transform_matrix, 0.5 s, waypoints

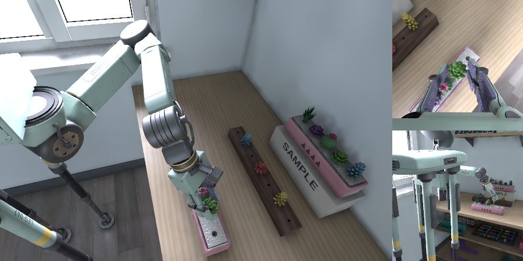R 568 -253 896, 31 -38 -87, -77 -64 0, 43. Base. Camera 447 -439 1423, 24 61 -75, 95 -32 4
matrix: 0.555 -0.771 0.311 0.568 -0.669 -0.637 -0.384 -0.253 0.494 0.005 -0.869 0.896; gripper: 0.043
base: 0.000 0.000 0.000

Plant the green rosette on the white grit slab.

matrix: 0.555 -0.772 0.310 0.568 -0.670 -0.636 -0.383 -0.254 0.493 0.005 -0.870 0.880; gripper: 0.038
